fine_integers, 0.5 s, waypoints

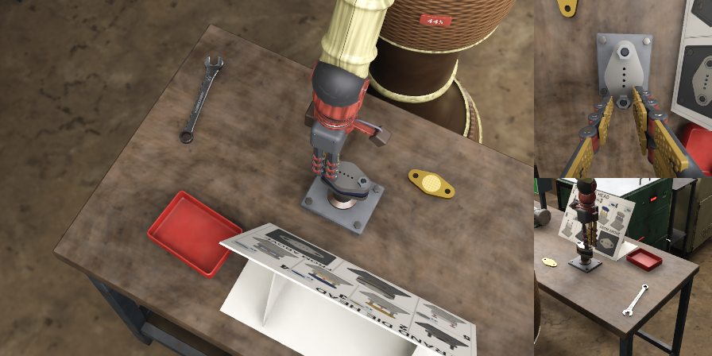R 538 -170 130, 0 0 -100, 96 -28 0, 29. Camera 1139 -167 1356, -41 -8 -91, -15 99 -2
53763,-17050,13012,-25117,-18832,60,2869

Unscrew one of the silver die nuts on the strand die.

53755,-17020,13180,-25109,-18841,57,668
